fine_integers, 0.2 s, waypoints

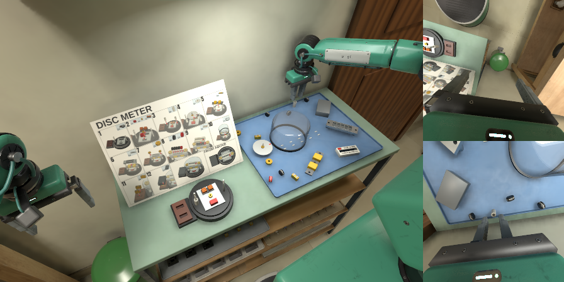R 675 -409 63, 0 0 -100, 8 100 0, 25. L 478 442 272, -1 -1 -100, 0 100 -1, 110. Base. Camera 109 242 763, 59 -26 -76, -48 -87 -7
67468,-40887,6296,-1330,-31345,-47,2530,47836,44167,27159,-2,-31331,102,11000,0,0,0

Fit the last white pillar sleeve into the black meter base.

67473,-40884,6161,-1329,-31348,-40,2530,47834,44178,27155,-2,-31333,107,11000,-3,4,-2
